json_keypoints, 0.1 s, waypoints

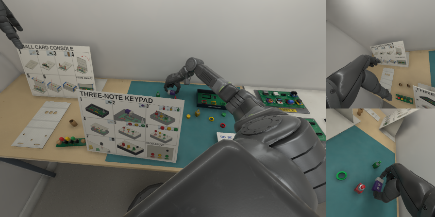R 511 -430 41, 0 0 -100, 77 63 0, 27, tips 15 18 124, 15 75 125, 7 44 65, -10 41 59, -22 40 53. L 603 59 467, 0 0 -100, -100 0 0, 96, tips 15 12 123, 21 -106 124, 4 -106 125, -13 -107 122, -28 -104 102. Base. Head -35 52. Camera 57 -46 643, 49 -35 -80, -57 -82 0
{"right": {"points": [511.3, -429.5, 160.5, 492.9, -444.7, 40.6, 528.9, -415.2, 40.4], "thumb": [15.0, 17.6, 124.3], "index": [15.1, 74.7, 125.3], "middle": [6.6, 43.7, 65.0], "ring": [-9.8, 40.6, 58.6], "little": [-21.6, 40.5, 52.8]}, "left": {"points": [602.2, 58.6, 587.1, 544.5, 59.0, 467.0, 660.5, 58.9, 467.3], "thumb": [15.1, 12.0, 123.1], "index": [21.1, -105.7, 124.2], "middle": [4.0, -106.2, 125.3], "ring": [-12.5, -106.9, 121.5], "little": [-28.1, -104.4, 102.2]}, "base": [0.0, 0.0, 0.000], "head": [-0.612, 0.912]}

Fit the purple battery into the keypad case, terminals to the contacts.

{"right": {"points": [501.7, -441.7, 171.1, 486.9, -448.8, 51.2, 515.4, -435.0, 51.1], "thumb": [15.0, 24.7, 123.5], "index": [15.8, 67.7, 124.4], "middle": [6.6, 44.7, 64.0], "ring": [-9.8, 41.6, 57.6], "little": [-21.3, 40.7, 52.4]}, "left": {"points": [602.6, 58.8, 587.1, 544.4, 58.9, 467.1, 660.4, 58.9, 467.0]}, "base": [0.0, -0.1, 0.000], "head": [-0.609, 0.912]}
